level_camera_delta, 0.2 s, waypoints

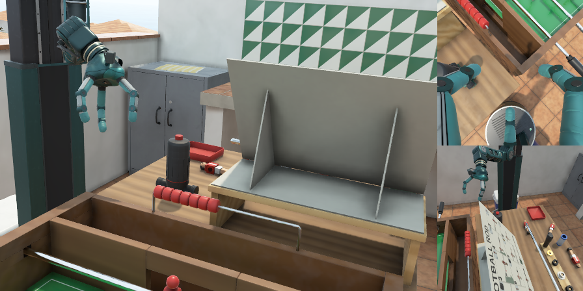R -247 277 1008, 16 87 -48, -98 21 5, 103, tips 0 -61 153, 52 30 153, -51 30 153. Camera 480, 2 31 95, 100 -6 0

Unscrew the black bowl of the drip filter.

R553494516514500507482t500507500i484491499m516491499
